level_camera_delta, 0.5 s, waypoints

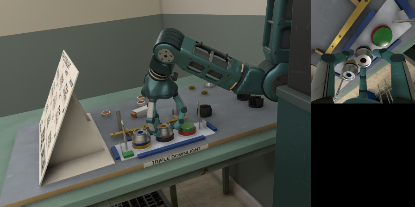R -16 337 695, 0 100 0, 50 0 -86, 55, tips 0 -35 153, 31 18 153, -32 18 153. Base. Camera 1219, -4 36 93, 99 11 0

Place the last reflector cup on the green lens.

R529443562500512500522t500488500i510505500m490505500 B500500500
